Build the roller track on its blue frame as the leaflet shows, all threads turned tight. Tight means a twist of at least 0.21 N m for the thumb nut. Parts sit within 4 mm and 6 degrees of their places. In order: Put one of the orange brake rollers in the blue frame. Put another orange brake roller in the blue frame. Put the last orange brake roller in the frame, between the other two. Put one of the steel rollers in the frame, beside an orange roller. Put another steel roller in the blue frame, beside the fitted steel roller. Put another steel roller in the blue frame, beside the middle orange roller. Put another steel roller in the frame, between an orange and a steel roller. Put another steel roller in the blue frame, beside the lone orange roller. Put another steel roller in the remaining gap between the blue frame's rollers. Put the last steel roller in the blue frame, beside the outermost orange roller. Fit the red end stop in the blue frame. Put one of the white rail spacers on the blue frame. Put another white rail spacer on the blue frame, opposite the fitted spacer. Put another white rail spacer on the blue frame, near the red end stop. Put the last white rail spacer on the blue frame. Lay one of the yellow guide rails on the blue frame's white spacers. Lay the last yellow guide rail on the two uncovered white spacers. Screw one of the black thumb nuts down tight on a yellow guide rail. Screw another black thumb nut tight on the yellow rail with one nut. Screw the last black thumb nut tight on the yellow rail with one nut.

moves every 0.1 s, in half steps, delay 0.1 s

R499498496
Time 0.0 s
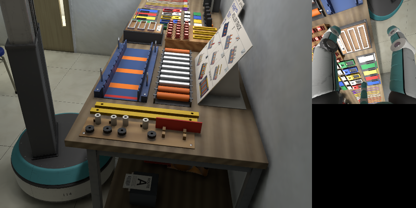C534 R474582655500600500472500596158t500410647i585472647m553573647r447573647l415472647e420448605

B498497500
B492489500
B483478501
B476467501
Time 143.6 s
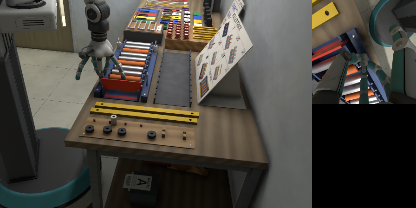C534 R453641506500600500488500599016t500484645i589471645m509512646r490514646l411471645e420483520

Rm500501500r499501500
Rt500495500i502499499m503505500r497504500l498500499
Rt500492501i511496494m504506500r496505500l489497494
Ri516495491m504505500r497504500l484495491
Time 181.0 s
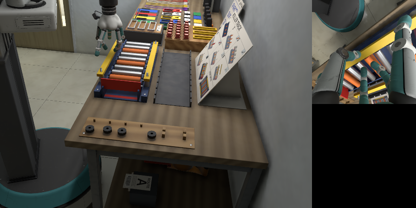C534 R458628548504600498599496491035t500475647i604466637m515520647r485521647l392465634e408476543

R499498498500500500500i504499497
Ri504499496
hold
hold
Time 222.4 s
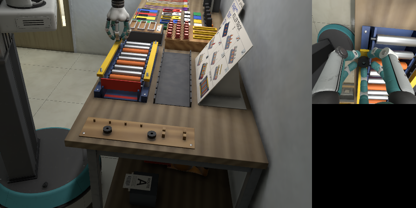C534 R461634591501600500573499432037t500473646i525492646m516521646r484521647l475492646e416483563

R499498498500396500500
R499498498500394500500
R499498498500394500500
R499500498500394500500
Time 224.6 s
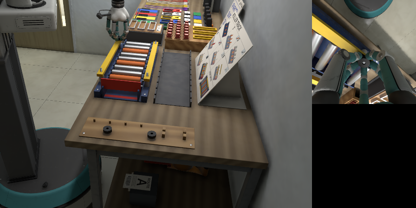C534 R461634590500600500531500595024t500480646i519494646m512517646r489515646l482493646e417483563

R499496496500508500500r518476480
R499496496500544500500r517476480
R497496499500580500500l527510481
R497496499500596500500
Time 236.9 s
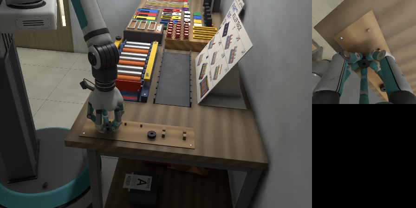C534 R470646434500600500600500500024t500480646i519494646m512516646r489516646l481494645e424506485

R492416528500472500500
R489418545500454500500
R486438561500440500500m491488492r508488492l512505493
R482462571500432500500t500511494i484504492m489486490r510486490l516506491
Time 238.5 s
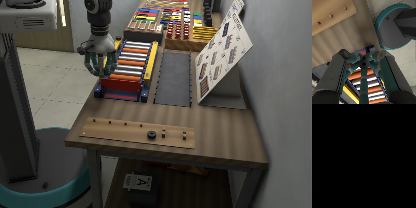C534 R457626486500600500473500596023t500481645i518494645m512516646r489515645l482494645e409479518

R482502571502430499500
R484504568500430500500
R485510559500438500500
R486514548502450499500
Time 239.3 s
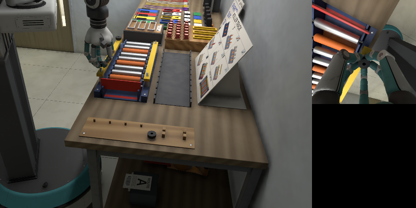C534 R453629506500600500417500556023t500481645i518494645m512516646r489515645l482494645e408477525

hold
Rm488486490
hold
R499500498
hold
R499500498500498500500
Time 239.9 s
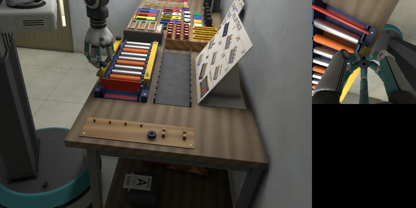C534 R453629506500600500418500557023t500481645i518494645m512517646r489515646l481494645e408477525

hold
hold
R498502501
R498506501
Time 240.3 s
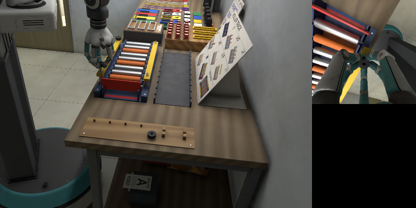C534 R453629506500600500417500556023t500481645i518494645m512517646r489515646l481494645e409477525

R498510501
R499510498
R499510498
R498510501
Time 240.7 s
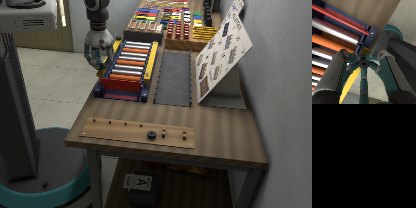C534 R453631506500600500417500556023t500481645i518494645m512517646r489515646l481494645e410478524

R498510501
R498508501
R499506498
hold
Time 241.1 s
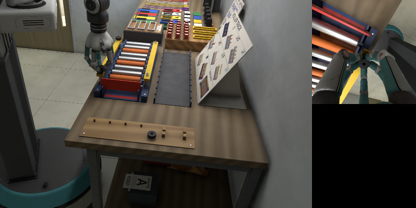C534 R453633506500600500417500556023t500480645i518494645m512516646r489515646l481494645e413479523

Rt500513493i483505490m487484488r512484488l518509489
Rt500515491i480506488m485482486r513481486l520510487
Rt500517490i478506486m484480484r515479484l523511485
R498500501500516500500
R498500501500558500500i478506486m484479484l523511484
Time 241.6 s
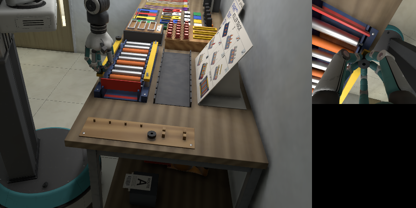C534 R453633506500600500418500557023t500481645i518494645m511516645r489515646l482494645e413479523

R497500499500592500500r514479484
R497500499500606500500
R497500499500608500500
R497500499500608500500
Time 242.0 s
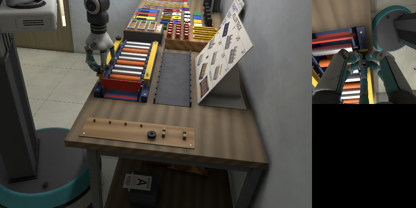C534 R453633506500600500480500598023t500481645i518494645m512516645r489516646l482494645e413479523

R497500499502606499500
R498500501502606499500
R498500501500608500500
R498500501501608502500
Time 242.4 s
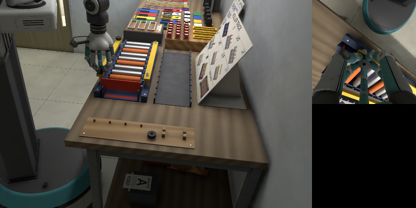C534 R453634506501600500546499589023t500481645i518494645m512516646r489516645l482494645e413479523

R498500501500608500500
R497500499500608500500
R497500499502606499500
R497500499502608499500
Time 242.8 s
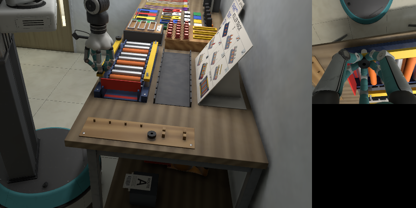C534 R453634506501600500596499529023t500481645i518494645m512516646r489516646l482494645e413479523

R498498501500608500500
R498498501500608500500l522510485
R497500499500606500500
R497498499502608499500
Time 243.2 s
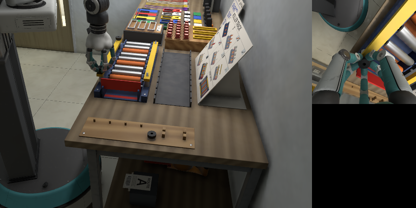C534 R453634506501600500583499444023t500481645i518494645m512516646r489516645l482495645e413479523

R500498500502608499500
R499498498500608500500
R497498499500606500500
R497498499500606500500
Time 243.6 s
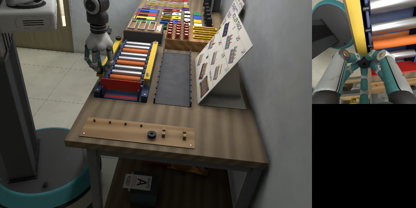C534 R453634506501600500519500402023t500481645i518494645m512516646r489516645l482495645e413479523

R497498499502608499500
R497498499502608499500t501517490i478507486m482480483r512478484l522509485
R497498499500608500500
R497498499500608500500
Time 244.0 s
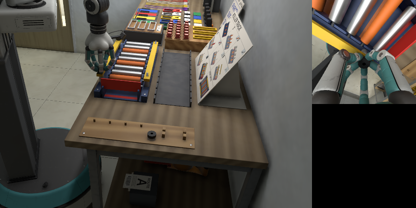C534 R453634506501600500452500413023t500481645i518494645m512516646r489515645l482494645e413479523

R497498499500608500500
R497498499500608500500
R497498499500606500500
R497498499502606499500
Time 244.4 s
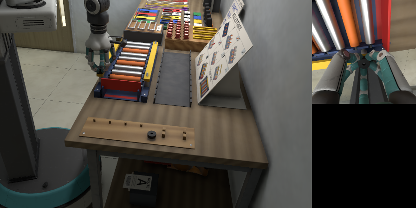C534 R453634506500600500402500483023t500481645i518494645m511517645r489515645l482494645e413479523

R497498499502592499500t501517490m484480484r514479484l522511485
R497498499500552500500
hold
hold
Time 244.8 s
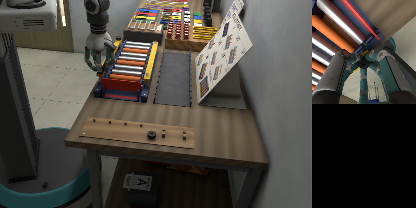C534 R453634506500600500403500525023t500481645i518494645m511517645r489515645l482494645e413479523

Rt501515492i481506489m486482487r512482487l519510488
Rt500506497i492502496m494492495r505492495l508504495
Rt500499500i500500501m499500500r500500501l501500500
Ri501500500m500501500r500501500l499500500
Rm500501500
Rt500500499i501500499m500501499r500500499l500500499
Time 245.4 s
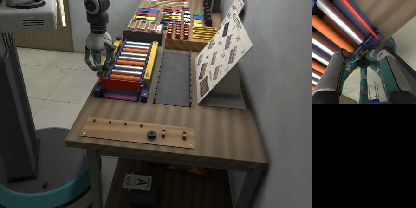C534 R453634506500600500403500525027t500478646i520494645m512518646r487517646l479493646e413479523

Rt500498499i502500499m501502499r499501499l499500499
Rt500497499i503499499m502503499r498502499l498500499
Ri502499500m502502500r498503500l497500500
Rt500499500r499502500l498500500
R500498500500498500500t500500501
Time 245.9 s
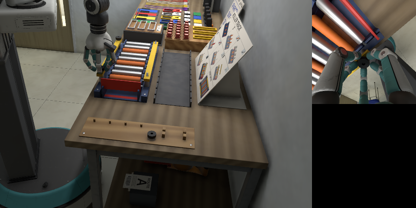C534 R453634506500600500403500524033t500476645i522493645m514520645r485519645l477492645e413479523

R500498500500464500500t500499501i502499501m501501501r499502501l499500501
R500498500500422500500t500498501i503499501l498500501
R498500501500398500500t500498501m501501501r499502501
R498500501500394500500m501501501
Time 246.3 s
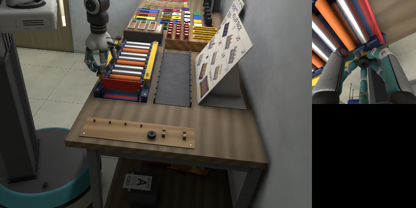C534 R453634506500600500402500478036t500474646i524492646m515521646r485521646l475492646e413479523

R498500501500392500500i501500501l499499501
R499498498500392500500
R499498498500392500500
R499498498499392498500
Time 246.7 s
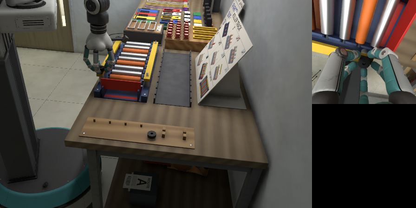C534 R453634506500600500439500421037t500473646i526492647m515522647r485521646l474491647e413479523

R498500501499392498500
R498500501500394500500
R498498501500394500500
R500498500500392500500
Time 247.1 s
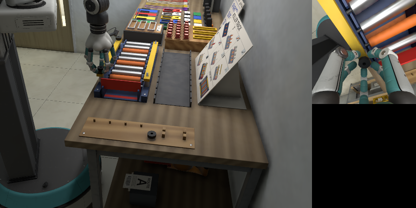C534 R453634506501600500514500401037t500473646i526492647m515522647r485521646l474491647e413479523

R499498498500392500500
R499500498500392500500
R498500501500392500500
R498500501500392500500
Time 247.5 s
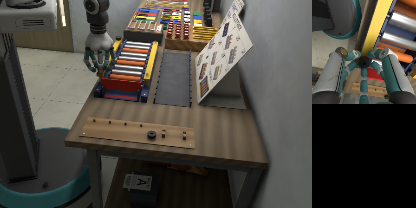C534 R453634506500600501586500449037t500473646i526492647m515522647r485521646l474491647e413479523

R498498501499392498500
R499498498499392498500
R500498500498392501500
R500500500498392501500
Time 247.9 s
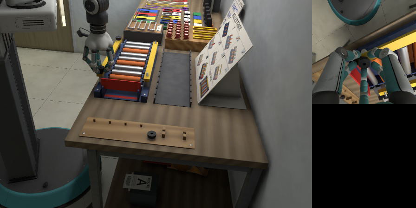C534 R453634506501600500597499525037t500473646i526492647m515522647r485521646l474491647e413479523

R498500501500392500500
R497498499500394500500
R497498499500394500500
R500498500500392500500
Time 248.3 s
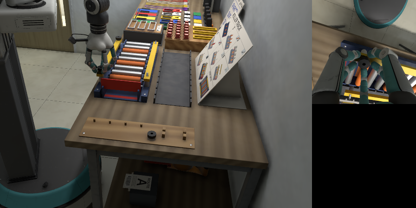C534 R453634506500600501550500587037t500473646i526492647m515522647r485521646l474491647e413479523

R500500500499392498500
R500500500499392498500
R498500501500392500500
R498498501500392500500
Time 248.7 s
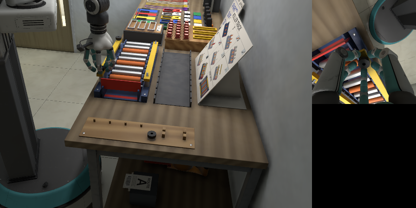C534 R453634506500600500483500599037t500473646i526492647m515522647r485521646l474491647e413479523

R497498499500392500500
R497498499499396498500
R500500500499428498500
R500500500500470500500
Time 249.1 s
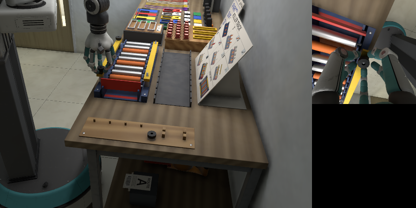C534 R453634506500600500420500560037t500473646i526492647m515522647r485521646l474491647e413479523

hold
hold
Rt500502500i497501500m498497500r501498500l503501500
Rt500505500i495501500m497495500r503496500l505502500
Ri495501500l505502500
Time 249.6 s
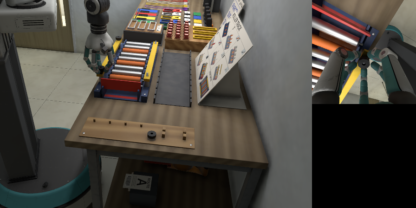C534 R453634506500600500416500555035t500474646i524492647m515521647r485520646l475492647e413479523

Rt500505500i495502500m497495500r503496500l506502500
Rt500502499i496501498m498496498r502497498l504501498
Rt500508495i488504493m492489493r508490493l512504493
Rt500515492i479507487m487482487r513482487l520507487
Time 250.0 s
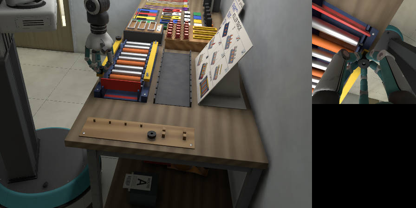C534 R453634506500600500416500555026t500479646i520493647m512516647r487517646l480493647e413479523

Rt500516491i478508486m486481486r514481486l522508486
R497496499500516500500t500518490i476508484m485479484r515479484l525508484
R498496501500556500500
R498496501500592500500t500517490i477509485m486480484
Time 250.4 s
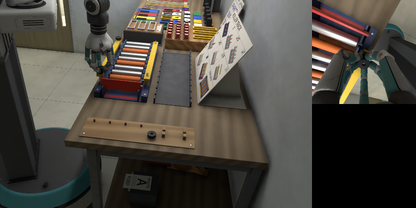C534 R453634506500600501422500563023t500480645i518493645m511515646r489516645l481494645e413479522

R498496501500606500500i478509485r514479485l524507484
R499496498500608500500
R499496498500608500500
R499496498500608500500
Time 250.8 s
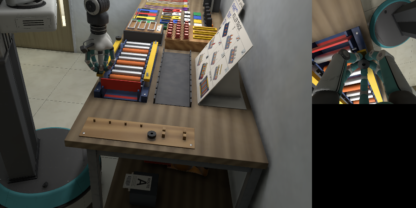C534 R453634506500600500497500600023t500481645i518493645m511515646r489517645l481494645e413479522

R497496499500608500500t500516491m486481485r513479485l524506485
R497496499500608500500
R497496499500608500500
R497494499500608500500
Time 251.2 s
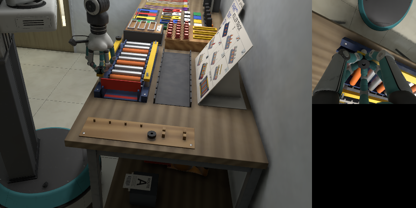C534 R453634506500600500562500578023t500481645i518493645m511515646r488516645l482494645e413479523

R497494499502608499500i479510486
R497496499502608499500
R497494499500608500500
R497494499500608500500
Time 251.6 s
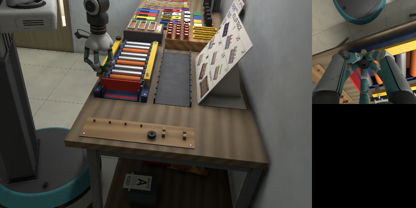C534 R453634506501600500599499511023t500481645i518494645m511515646r488516645l482494645e413479522

R497496499500608500500
R497494499502608499500
R497494499502608499500
R497494499500608500500
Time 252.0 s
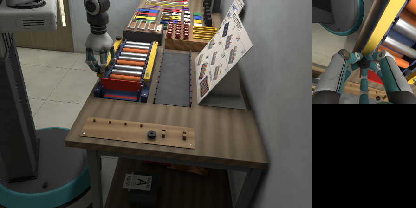C534 R453634506501600500577499436023t500480645i518494645m511515646r488516645l482494645e413479523

R497494499500608500500
R497494499500608500500
R497494499502608499500r512479485l523506486
R497494499502608499500
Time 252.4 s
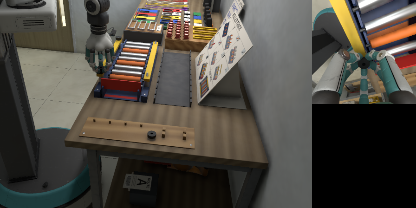C534 R453634506500600500499500400023t500480645i518494645m511515646r488516645l482494646e413479523

R497494499500608500500
R498494501500606500500
R498494501500606500500
R498494501500608500500
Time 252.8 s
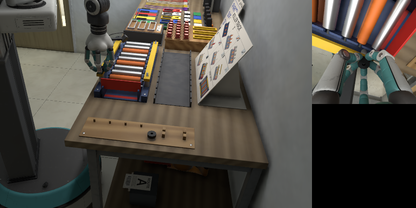C534 R453634506500600500435500424023t500480645i518494645m510515646r488516645l482494646e413479523

R498494501500608500500
R498494501500608500500
R498494501500608500500
R498494501500592500500
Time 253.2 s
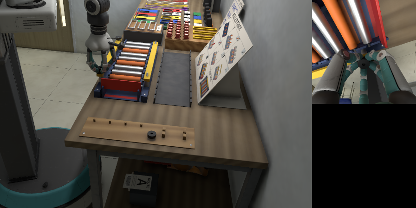C534 R453634506500600500400500502023t500480645i518494645m510515646r488516645l482494646e413479522

R498494501500552500500
hold
Ri479509487m487481486r513480486l522507486
hold
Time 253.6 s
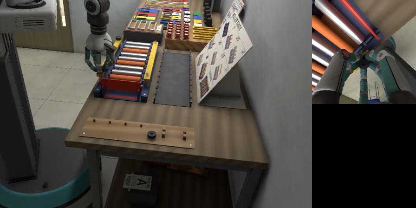C534 R453634506500600500403500525023t500480645i518494645m510515646r488516645l482494646e413479522

Rt500510495i487506493m492488492r508487492l514504492
Rt500502499i498501499m499498499r501498499l503501499
Rt500499500i501500500m500501500r499500500l499500500
hold
Rt500499499i500500499m500500499r500500499l500500499
Ri500500499m500500499r500500499l500500499
